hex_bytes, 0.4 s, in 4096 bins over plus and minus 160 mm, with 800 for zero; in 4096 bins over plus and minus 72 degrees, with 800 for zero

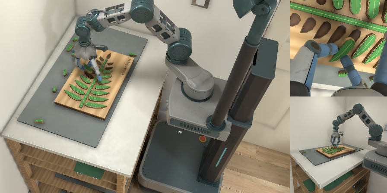R -187 1415 1201, 0 100 -1, -76 0 -64, 15, tips 0 -15 158, 115 0 146, 0 18 158, -114 0 146. Base. Camera 1491, 6 81 59, 100 -8 0

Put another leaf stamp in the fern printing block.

8C28718227FE8057A5FFE800800800800800800800800800800800800800800800
